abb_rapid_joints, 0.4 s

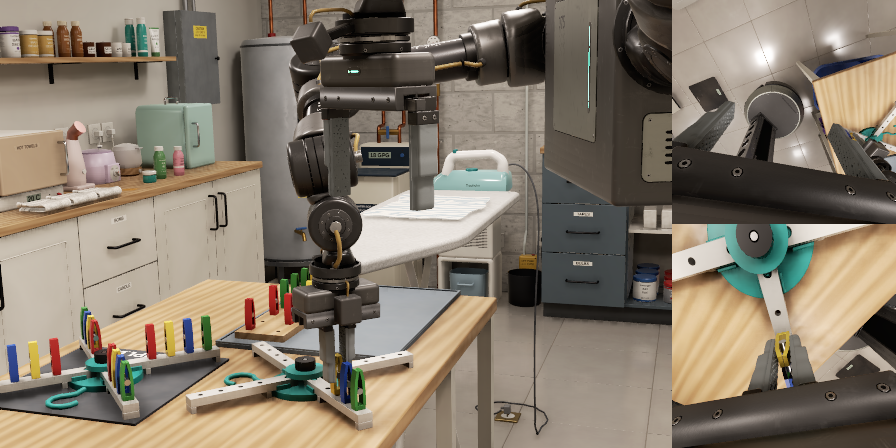R joints 84 5 -115 99 -66 -10 66, 434 -50 56, 1 0 -100, -88 -47 -1, 15. L joints 137 48 -120 136 -73 26 -150, 381 312 356, 0 0 -100, 60 -80 0, 110. Torso joints 837. Base. Camera 400 1124 469, 2 -98 -17, -100 -2 -3
T_ROB_R: MoveAbsJ [83.9,4.5,-114.8,98.8,-65.7,-10.3,65.6], vmax, fine, tool0;
T_ROB_R: g_MoveTo 14.8;
T_ROB_L: MoveAbsJ [136.8,47.8,-120.2,135.8,-72.8,25.5,-149.6], vmax, fine, tool0;
T_ROB_L: g_MoveTo 110.0;
Set_torso [837.0];
Set_base [0.0,0.0,0.0];

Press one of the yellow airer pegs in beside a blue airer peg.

T_ROB_R: MoveAbsJ [83.0,4.5,-115.3,97.6,-65.1,-10.4,64.4], vmax, fine, tool0;
T_ROB_R: g_MoveTo 0.0;
T_ROB_L: MoveAbsJ [136.8,47.6,-120.3,135.3,-72.9,25.7,-150.0], vmax, fine, tool0;
Set_torso [835.7];
